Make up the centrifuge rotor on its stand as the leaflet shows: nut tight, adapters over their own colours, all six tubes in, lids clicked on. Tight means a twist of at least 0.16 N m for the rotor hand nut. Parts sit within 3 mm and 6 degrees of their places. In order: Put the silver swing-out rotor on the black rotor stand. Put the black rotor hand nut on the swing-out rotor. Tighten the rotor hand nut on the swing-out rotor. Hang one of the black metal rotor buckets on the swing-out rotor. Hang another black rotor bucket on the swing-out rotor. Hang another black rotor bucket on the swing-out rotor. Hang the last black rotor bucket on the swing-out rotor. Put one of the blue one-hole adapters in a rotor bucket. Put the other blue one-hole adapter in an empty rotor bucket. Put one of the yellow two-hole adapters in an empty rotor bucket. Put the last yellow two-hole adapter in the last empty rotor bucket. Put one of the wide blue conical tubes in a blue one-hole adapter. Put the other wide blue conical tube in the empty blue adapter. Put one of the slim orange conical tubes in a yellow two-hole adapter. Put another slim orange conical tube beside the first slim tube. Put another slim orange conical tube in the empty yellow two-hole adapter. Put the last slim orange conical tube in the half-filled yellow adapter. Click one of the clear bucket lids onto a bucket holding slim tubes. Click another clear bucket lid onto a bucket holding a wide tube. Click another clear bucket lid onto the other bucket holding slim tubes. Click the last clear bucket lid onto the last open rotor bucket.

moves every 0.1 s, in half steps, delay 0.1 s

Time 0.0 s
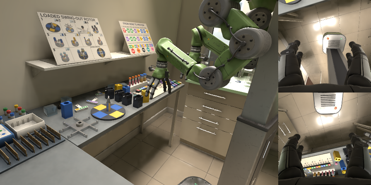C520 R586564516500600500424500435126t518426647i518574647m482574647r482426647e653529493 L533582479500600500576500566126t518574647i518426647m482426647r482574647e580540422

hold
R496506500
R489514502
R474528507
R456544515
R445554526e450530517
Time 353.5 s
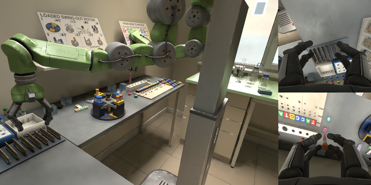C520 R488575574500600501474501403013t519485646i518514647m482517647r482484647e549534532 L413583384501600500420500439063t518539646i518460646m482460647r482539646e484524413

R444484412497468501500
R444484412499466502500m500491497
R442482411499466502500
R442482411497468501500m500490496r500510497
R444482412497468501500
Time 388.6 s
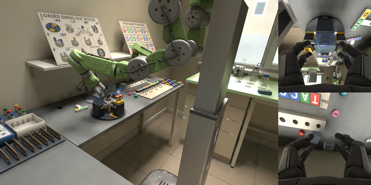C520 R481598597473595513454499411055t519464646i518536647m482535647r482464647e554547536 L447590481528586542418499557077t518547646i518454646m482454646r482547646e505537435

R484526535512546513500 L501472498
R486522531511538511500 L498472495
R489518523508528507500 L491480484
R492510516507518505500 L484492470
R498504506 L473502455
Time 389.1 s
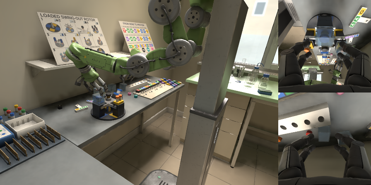C520 R477604606472591530426500433055t519464646i518536647m482535647r482464647e552548536 L446584479528586542418499557077t518547646i518454646m482453647r482547646e503534435

L467508448
L472508457
L483506472
L494502487
hold
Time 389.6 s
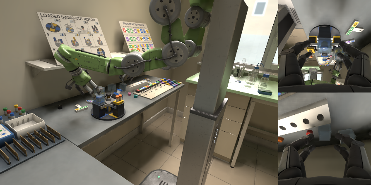C520 R476604607472591532425500434055t519464646i518536647m482535647r482464647e552548536 L439586469529586542418499557077t518547646i518454646m482453647r482547646e498534433

hold
hold
hold
hold
R496514505500504500500
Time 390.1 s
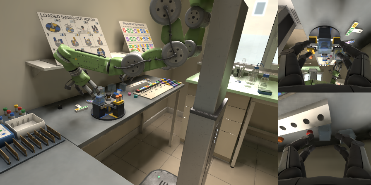C520 R476604607472591532425500434055t519464646i518536647m482535647r482464647e552548536 L439586469528586542418499557077t518547646i518454646m482453647r482547646e498534433

R491530512499506502500
R486546518
R483556521500502500500
R487546516
R492528510
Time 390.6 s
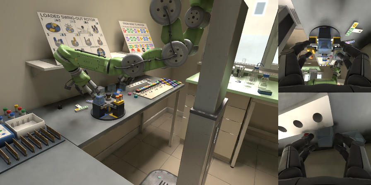C520 R473616611473591532423500436055t519464646i518536647m482535647r482464647e547547541 L439586469528586542418499557077t518547646i518454646m482453647r482547646e498534433

R499512504
L503498497
hold
hold
hold
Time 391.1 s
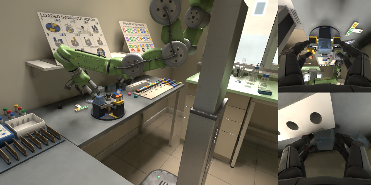C520 R472618612473591533423500436055t519464646i518536647m482535647r482464647e546547541 L439586469528586542418499557077t518547646i518454646m482453647r482547646e498534433

Rt500502500i500497500m500497500r500503500
Rt500508500i500495500m500495500r500505500
Rt500510500i500495500m500495500r500505500
Rt500504500i500495500m500495500r500505500
Ri500495500m500495500r500505500
Ri500499500m500499500r500505500
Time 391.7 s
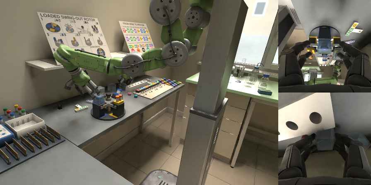C520 R472618612473591533423500436045t519471647i518532647m482531647r482469647e546547541 L439586469528586542418499557077t518547646i518454646m482453647r482547646e498534433

Rt500512497i500486496m500486496r500514496
Rt500523493i500472490m500471490r500529490
Rt500530488i500460482m500459482r500539482
hold
hold
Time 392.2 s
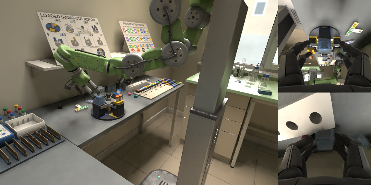C520 R472618612473591533423500436040t519473646i518529646m482529646r482473646e546547541 L439586469528586542418499557077t518547646i518454646m482453647r482547646e498534433

Rt499527489i500461483m500461483r500536484
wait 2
R501496498
R499484491500492500500
R495468479500484500500
R489448457500468500500
R482432435500454500500
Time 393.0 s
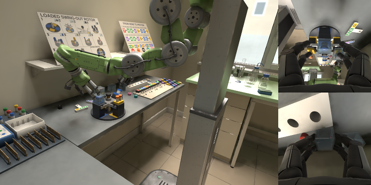C520 R471613609470591530429500430040t518473646i518529646m482529646r482473646e548547539 L439586469528586542418499557077t518547646i518454646m482453647r482547646e498534433

R481428422500450500500
R484432414498452499500
R486438409498458499500
R490444404498464499500
R498452400498470499500
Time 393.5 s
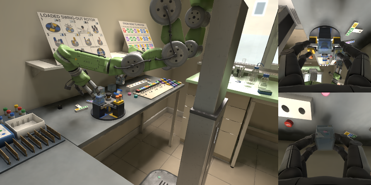C520 R466596586461591516463500407040t518473646i518529646m482529646r482473646e553548530 L439586469528586542418499557077t518547646i518454646m482453647r482547646e498534433

R502456396499474502500
R507460395499474502500
R507462393498470499500
R509468394498468499500
R512472393498466499500
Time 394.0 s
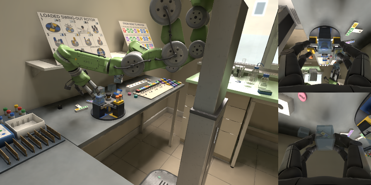C520 R467585558458590505489501401040t518473646i518529646m482529646r482473646e561548521 L439586469528586542418499557077t518547646i518454646m482453647r482547646e498534433

R514474392498462499500
R514476392498458499500e517502483
R517482391498456499500e515502484
R519486391498454499500e512500485
R519490391498450499500e509498488
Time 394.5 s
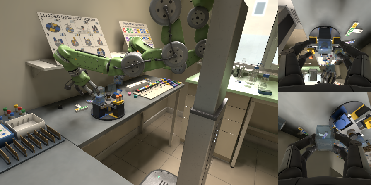C520 R470579529459591490525501403040t518473646i518529646m482529646r482473646e566548515 L439586469528586542418499557077t518547646i518454646m482453647r482547646e498534433

R518494389498446499500e504498491
R517498391498444499500e497498490
R517500391498444499500i499462484e491500490
R515504401498448499500
R514504415498454499500
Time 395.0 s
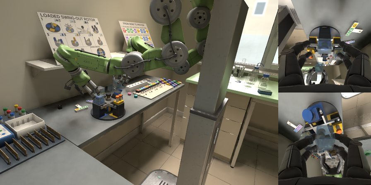C520 R474578499469591472568500426040t518473646i518529646m482529646r482473646e566548513 L439586469528586542418499557077t518547646i518454646m482453647r482547646e498534433

R511504438498466499500
R508502462498480499500
R507500483500490500500
hold
hold
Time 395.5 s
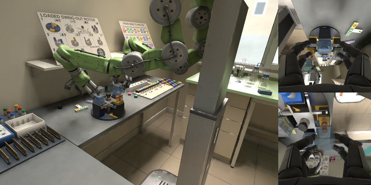C520 R476579487476591466582500443040t518473646i518529646m482529646r482473646e564548511 L439586469528586542418499557077t518547646i518454646m482453647r482547646e498534433

hold
hold
R502498501
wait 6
R504500501
hold
hold
Ri499462484m499462483r499535485
hold
R503510503497498501500
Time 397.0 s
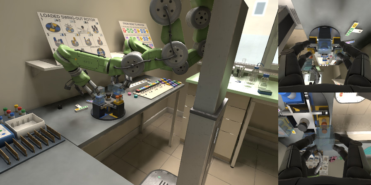C520 R476579488476591465582500443040t518473646i518529646m482529646r482473646e564548511 L439586469528586542418499557077t518547646i518454646m482453647r482547646e498534433

R502522507497496503500
R502536505497498503500
R503544503t500527489i499462483m499461483r499536484
R504538501i499462483m499461483r499536484
R502524501i499462483m499461483r499536484
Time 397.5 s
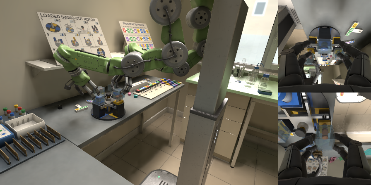C520 R476588489476590463583500445040t519473646i518529646m482529646r482473646e566551512 L439586469528586542418499557077t518547646i518454646m482453647r482547646e498534433

R503512499i499462484m499461483r499536485
hold
Ri499462484m499461483r499536485
R504498501i499462484m499461483r499536485
Ri499462484m499461483r499536485
Ri499462484m499461483r499536485
Ri499462484m499461483r499536485
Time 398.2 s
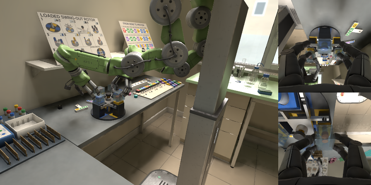C520 R476590488476590463583500445040t519473646i518529646m482529646r482473646e567551512 L439586469528586542418499557077t518547646i518454646m482453647r482547646e498534433

Ri499462484m499461483r499536485
Ri499462484m499461483r499536485
R500502500500498500500i499462484m499461483r499536485
R501506498i499462484m499461483r499536485
R501510498i499462484m499461483r499536485
R502510501i499462484m499461483r499536485
R502510501i499462484m499461483r499536485
R501510498i499462484m499461483r499536485
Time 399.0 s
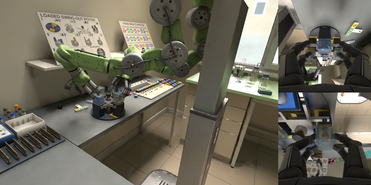C520 R476592488476590463584500445040t519473646i518529646m482529646r482473646e567552512 L439586469528586542418499557077t518547646i518454646m482453647r482547646e498534433

R501510498i499462484m499461483r499536485
R503510499i499462484m499461483r499536485
R502510501i499462484m499461483r499536485
R502512501i499462484m499461483r499536485
R504514501i499461484m499461483r499536485
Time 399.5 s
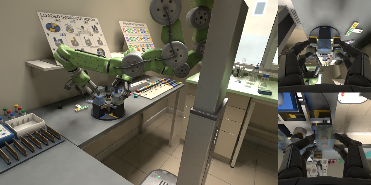C520 R476595488476590463584500445040t519474646i518530646m482529646r482473646e566553512 L439586469528586542418499557077t518547646i518454646m482453647r482547646e498534433

R504518501i499461483m499461482r499536484
R502522501i499461483m499460482r499536484
R504528501r500537483
R502530501
R504534501
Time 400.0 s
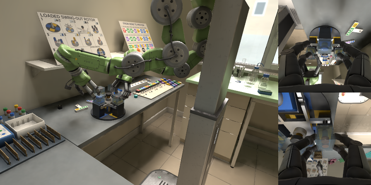C520 R476595488475589463584501445040t519474645i518530645m482529646r482473646e566553512 L439586469528586542418499557077t518547646i518454646m482453647r482547646e498534433

R500500500500500500500
R502500501501500498500
hold
hold
hold
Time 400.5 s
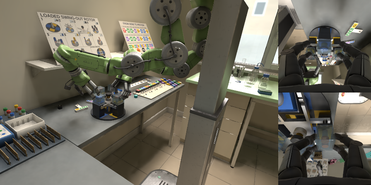C520 R475595488476590463584500445040t519474645i518530645m482529646r482473646e566553512 L439586469528586542418499557077t518547646i518454646m482453647r482547646e498534433

hold
hold
hold
hold
R502498501
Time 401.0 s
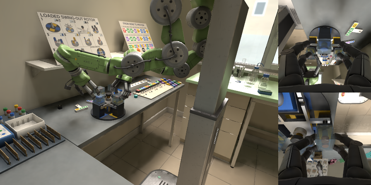C520 R476595488476590463584500445040t519474645i518530645m482529646r482473646e566553512 L439586469528586542418499557077t518547646i518454646m482453647r482547646e498534433

hold
hold
hold
hold
R502498501500500500500
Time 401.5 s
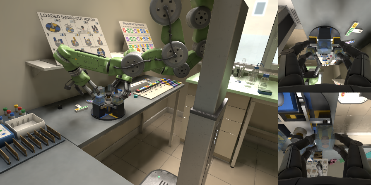C520 R476595488476590463584500445040t519474645i518530645m482529646r482473646e566553512 L439586469528586542418499557077t518547646i518454646m482453647r482547646e498534433

hold
hold
hold
R503500499t500518494i500473491m500473491r500526491
R504502500t500504499i500493499m500493499r500506499
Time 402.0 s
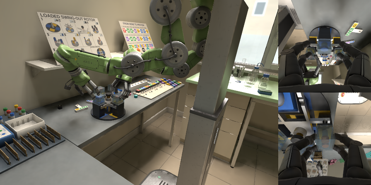C520 R476595488476590464584500445040t519473645i518530645m482529646r482473646e566552512 L439586469528586542418499557077t518547646i518454646m482453647r482547646e498534433

R504504500t500499500i500501500m500501500r500499500
R504504501t500499500i500501500m500501500r500499500
Rt500499500i500502500m500501500r500499500
Rt500498500i500502500m500502500r500498500
Rt500493500i500507500m500506500r500492500
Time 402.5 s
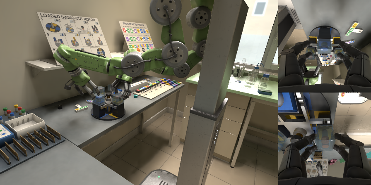C520 R476595488476590463584500445046t519470646i518533646m482532646r482470646e567553512 L439586469528586542418499557077t518547646i518454646m482453647r482547646e498534433

Rt500486501i500512501m500513500r500486500
Ri500510501m500511500
hold
hold
Rt500499500
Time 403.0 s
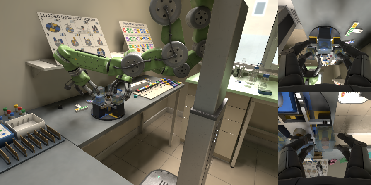C520 R476595488476590463584500445071t519456647i518544647m482544646r482457646e567553512 L439586469528586542418499557077t518547646i518454646m482453647r482547646e498534433

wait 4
R503494499
R503482499
R502470501
R504460501
R502454505
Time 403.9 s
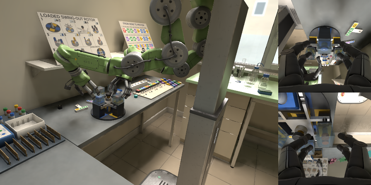C520 R476590488476590463584500445071t519456647i518544647m482544646r482457646e566551512 L439586469528586542418499557077t518547646i518454646m482453647r482547646e498534433

R498454521
R495464541
R492490570
R488510592
R485520604
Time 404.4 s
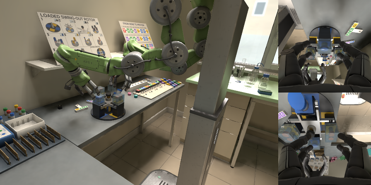C520 R474584502476590463584500445071t519456647i518544647m482544646r482457646e562549515 L439586469528586542418499557077t518547646i518454646m482453647r482547646e498534433

R486520606
R487522604500506500500
R488522603499516502500
R489522599499532504500
R491520595498548506500
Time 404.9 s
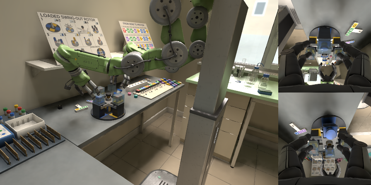C520 R469590530471589464577499436071t519456647i518544647m482544646r482457646e557549522 L439586469528586542418499557077t518547646i518454646m482453647r482547646e498534433

R491518589495556507500
R492516581497556507500
R493516572497556507500
R492516570499556508500
R491516567499556508500
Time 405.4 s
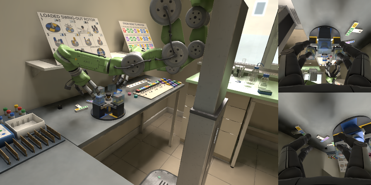C520 R466595552452585480536499407071t519456647i518544647m482544646r482456646e561552524 L439586469528586542418499557077t518547646i518454646m482453647r482547646e498534433

R492514565499554508500
R492514564501554509500
R492514564503554510500
R492514564503552510500
R492514565503552510500
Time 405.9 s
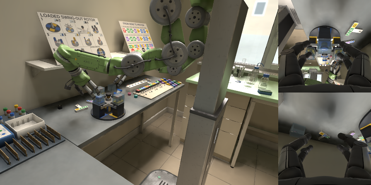C520 R463599571442581506488500401071t519456647i518544647m482544646r482456646e563554524 L439586469528586542418499557077t518547646i518454646m482453647r482547646e498534433

R488516568503552510500
R488514570503550508500
R489514567504544506500
R490510558504538506500
R493508540502526505500
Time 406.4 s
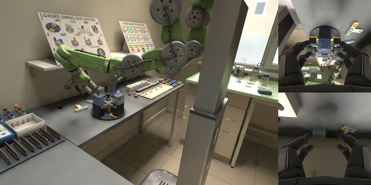C520 R461603591446578532449499414071t519456647i518544647m482544646r482456646e558554527 L439586469528586542418499557077t518547646i518454646m482453647r482547646e498534433

R495504524503514503500
R498500510
R502496501502502501500
hold
R501500498
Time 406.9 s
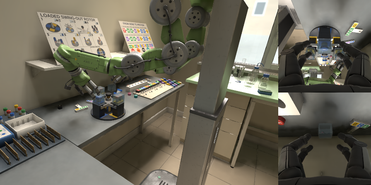C520 R460604594447577536444500417071t519456647i518544647m482544646r482456646e557553528 L439586469528586542418499557077t518547646i518454646m482453647r482547646e498534433

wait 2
R503498499
hold
R500500500
R494510504500502500500
R484522509500504500500
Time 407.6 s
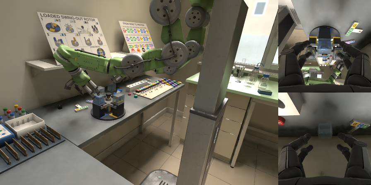C520 R459604594447577536443500418071t519456647i518544647m482544646r482456646e556553528 L439586469528586542418499557077t518547646i518454646m482453647r482547646e498534433

R473538515
R466548521500502500500
R467548524
R472540521
R482526512
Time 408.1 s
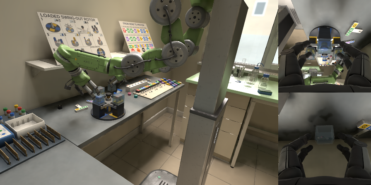C520 R451616599448577537442500419071t519456647i518544647m482544646r482456646e546550535 L439586469528586542418499557077t518547646i518454646m482453647r482547646e498534433

R493514508
R499506502
hold
R503498499
hold
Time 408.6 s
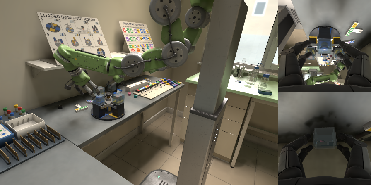C520 R449619601448577537442500419071t519456647i518544647m482544646r482456646e544549536 L439586469528586542418499557077t518547646i518454646m482453647r482547646e498534433

hold
Rt500501500i500499500m500499500r500501500
Rt500507500i500493500m500493500r500507500
Rt500512500i500488500m500488500r500512500
Rt500505500i500492500m500492500r500508500
Ri500499500m500499500r500501500
Rt500506499i500492499m500492499r500508499
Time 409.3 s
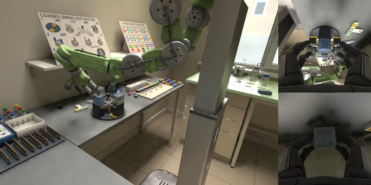C520 R449619601448577537442500419056t519464647i518536647m482537647r482464646e544549536 L439586469528586542418499557077t518547646i518454646m482453647r482547646e498534433

Rt500519496i500476494m500476494r500524494
Rt500529492i500461486m500461487r500539487
Rt500530490i500458483m500458484r500541484
Rt500528490i500459484m500460485r500539485
Rt500526492i500462487m500462487r500537487
Rt500525493i500463488m500464488r500535488
Rt500524493i500464488
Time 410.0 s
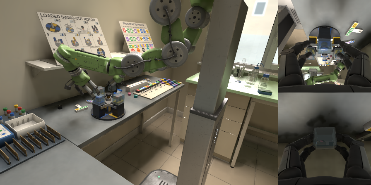C520 R449619601448577537442500419052t519467646i518535646m482535646r482466646e544549536 L439586469528586542418499557077t518547646i518454646m482453647r482547646e498534433

Ri500465488m500465489r500534489
Ri500465489m500466489r500533489
R501486498500498500500
R501470496500494500500
R509452476500484500500
R518440449500470500500
R525442426500460500500t499523493
